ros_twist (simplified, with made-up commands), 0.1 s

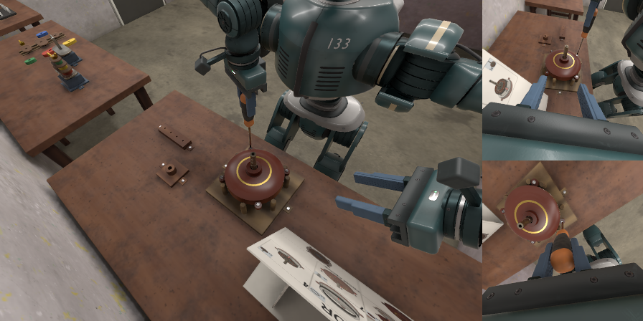R 288 -63 246, -1 0 -100, -39 -92 0, 29. L 369 235 272, -1 -84 -54, -100 6 -7, 54. Base. Camera 604 220 623, -39 -41 -82, -64 77 -8

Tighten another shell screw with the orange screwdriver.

right_twist: {linear: {x: -0.003, y: 0.003, z: 0.009}, angular: {x: 0.00, y: -0.01, z: 2.22}}
right_gripper: {position: 0.000}
left_twist: {linear: {x: 0.000, y: 0.000, z: 0.000}, angular: {x: 0.00, y: 0.00, z: 0.00}}
left_gripper: {position: 0.054}
cmd_vel: {linear: {x: 0.000, y: 0.000}, angular: {z: 0.00}}
